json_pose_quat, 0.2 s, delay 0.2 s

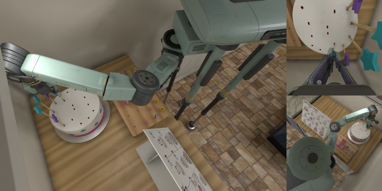R 786 155 1057, 8 -19 -98, 92 39 0, 4. Base. Camera 473 509 1591, -8 -46 -88, -99 16 1
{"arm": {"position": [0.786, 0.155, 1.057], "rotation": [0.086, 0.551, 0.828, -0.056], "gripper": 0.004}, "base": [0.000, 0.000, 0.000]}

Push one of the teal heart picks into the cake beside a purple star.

{"arm": {"position": [0.786, 0.156, 1.048], "gripper": 0.000}}
